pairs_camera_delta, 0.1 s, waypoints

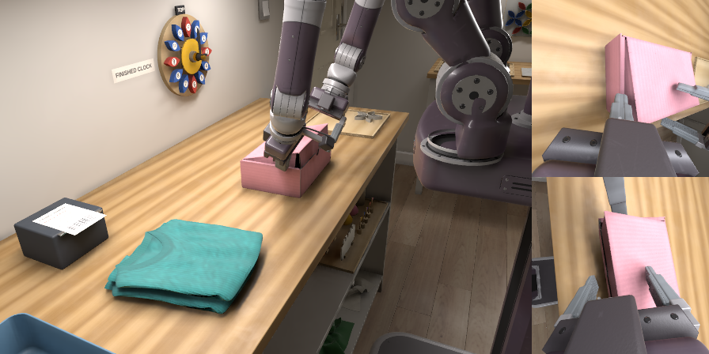R 115 -94 1086, -42 91 9, -87 -42 24, 86. L 38 -30 993, -3 50 86, 52 -73 45, 0. Base. Camera 492, -3 -90 -43

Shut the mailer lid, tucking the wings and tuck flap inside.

R: position x=+3 y=+14 z=+5 rotation rx=-1.6 ry=+1.4 rz=-3.0 grip=-1 | L: position x=+1 y=+3 z=+1 rotation rx=-0.4 ry=+0.0 rz=+0.0 grip=+1 | base forward=+0 left=+0 turn_left=+0.0
